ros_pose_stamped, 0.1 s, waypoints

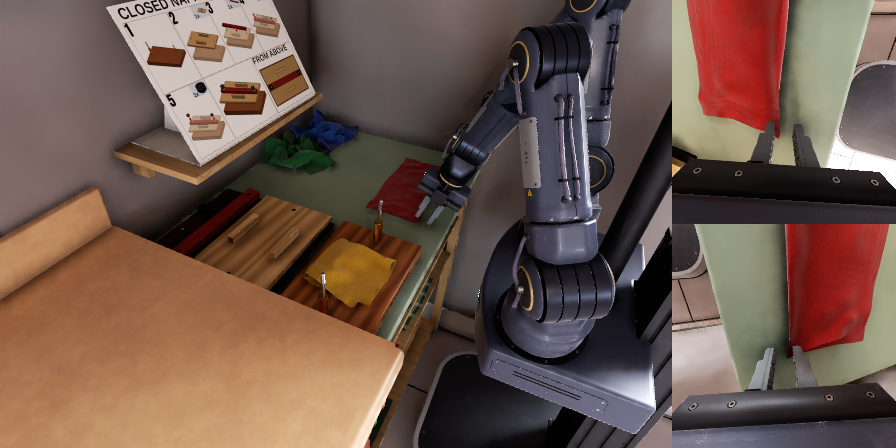R 350 -372 23, 35 -6 -94, 94 1 35, 22. L 355 -102 22, 34 0 -94, -94 0 -34, 22. Base. Camera 161 797 680, 35 -71 -61, -89 -45 1
right_pose: {position: {x: 0.3501, y: -0.3717, z: 0.0229}, orientation: {x: 0.696, y: 0.695, z: 0.102, w: 0.147}}
right_gripper: {position: 0.0220}
left_pose: {position: {x: 0.3549, y: -0.1019, z: 0.0222}, orientation: {x: -0.695, y: 0.697, z: -0.125, w: 0.123}}
left_gripper: {position: 0.0220}
base: {forward: 0.0000, left: 0.0000, turn_left: 0.000}

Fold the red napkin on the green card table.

right_pose: {position: {x: 0.3477, y: -0.3714, z: 0.0476}, orientation: {x: 0.696, y: 0.696, z: 0.099, w: 0.143}}
left_pose: {position: {x: 0.3513, y: -0.1025, z: 0.0469}, orientation: {x: -0.695, y: 0.697, z: -0.125, w: 0.122}}
base: {forward: 0.0000, left: 0.0001, turn_left: 0.000}
